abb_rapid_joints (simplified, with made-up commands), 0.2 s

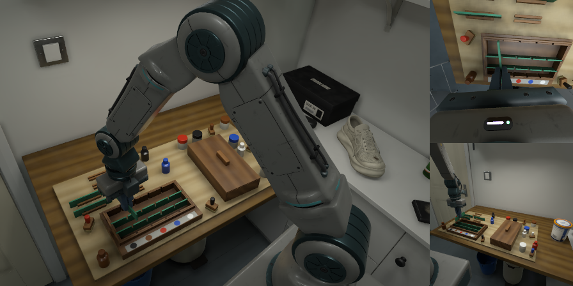R joints -21 34 -1 114 0 32 18, 493 160 109, 1 0 -100, 4 -100 0, 2. Torso joints 566. Base. Camera -8 389 787, 52 -55 -65, -67 -74 9
MoveAbsJ [-20.9,34.1,-0.8,114.1,0.4,31.6,17.7], v10, fine, tool0;
g_MoveTo 2.4;
Set_torso [566.1];
Set_base [0.0,0.0,0.0];

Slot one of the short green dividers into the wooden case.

MoveAbsJ [-22.6,37.5,-2.3,114.7,2.5,27.6,22.9], v200, fine, tool0;
g_MoveTo 0.4;
